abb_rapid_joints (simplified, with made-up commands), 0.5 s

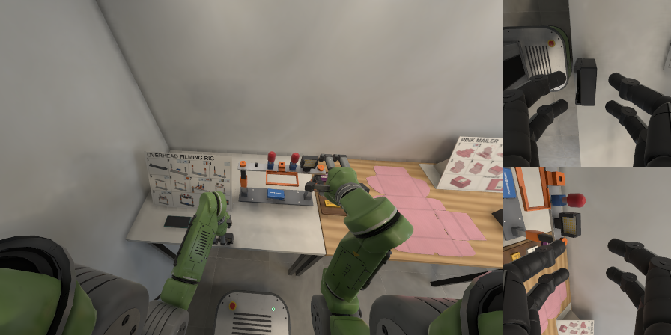R joints -1 -16 30 148 133 128 133, 458 -197 1250, 87 -1 -50, 50 2 87, 45, tips 18 -31 147, 18 31 147, -18 31 147, -18 -30 147. L joints -10 -43 67 75 138 122 -34, 368 144 907, 0 -1 -100, 100 -5 0, 46, tips 18 31 146, 18 -31 147, -18 -31 147, -18 31 147. Torso joints 826. Base. Camera 108 5 1668, 64 4 -77, 7 -100 0
T_ROB_R: MoveAbsJ [-0.9,-15.5,30.0,147.8,133.0,128.1,133.1], v10, fine, tool0;
T_ROB_R: g_MoveTo 45.4;
T_ROB_R: Set_thumb [18.5,-30.6,146.7];
T_ROB_R: Set_index [18.4,30.7,146.9];
T_ROB_R: Set_middle [-18.4,30.6,147.0];
T_ROB_R: Set_ring [-18.4,-30.2,146.6];
T_ROB_L: MoveAbsJ [-10.2,-43.3,66.8,74.9,138.4,121.8,-34.5], v10, fine, tool0;
T_ROB_L: g_MoveTo 45.6;
T_ROB_L: Set_thumb [18.3,30.5,146.4];
T_ROB_L: Set_index [18.4,-31.0,146.9];
T_ROB_L: Set_middle [-18.4,-30.5,146.7];
T_ROB_L: Set_ring [-18.4,30.6,146.6];
Set_torso [826.0];
Set_base [0.0,0.0,0.0];

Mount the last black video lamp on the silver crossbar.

T_ROB_R: g_MoveTo 45.6;
T_ROB_R: Set_thumb [18.5,-30.1,146.7];
T_ROB_R: Set_index [18.4,30.8,146.9];
T_ROB_R: Set_middle [-18.4,31.0,146.9];
T_ROB_R: Set_ring [-18.4,-30.3,146.5];
T_ROB_L: MoveAbsJ [-10.4,-41.7,64.1,74.1,140.0,119.0,-32.7], v30, fine, tool0;
T_ROB_L: Set_thumb [18.3,30.2,146.4];
T_ROB_L: Set_index [18.4,-31.2,146.9];
T_ROB_L: Set_middle [-18.4,-30.8,146.7];
T_ROB_L: Set_ring [-18.4,30.1,146.7];
Set_base [-0.1,0.0,0.0];
